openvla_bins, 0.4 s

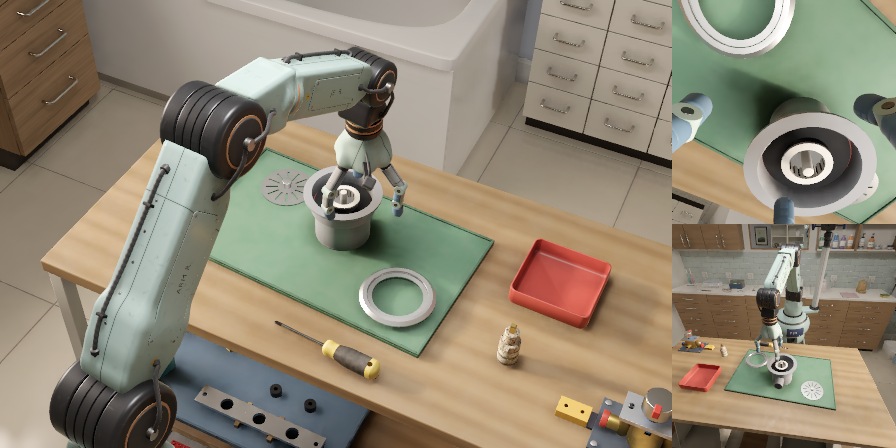R 44 -46 1621, 0 70 72, -90 -31 30, 113, tips 0 -65 147, 55 32 148, -55 32 148. Base. Camera 1277, 0 -70 -71

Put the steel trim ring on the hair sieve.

152 164 107 129 168 170 254 128 124 128 130 129 128 126 129 128 128 128 128
